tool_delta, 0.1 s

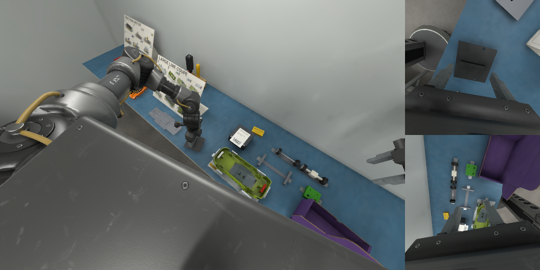R 510 397 102, 0 100 1, -30 0 -95, 52. L -50 720 377, 0 100 0, 37 0 93, 85. Base. Camera 1617, 0 87 49, 100 0 0

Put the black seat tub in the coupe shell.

R499500500 L501500521500500500500 B500500500
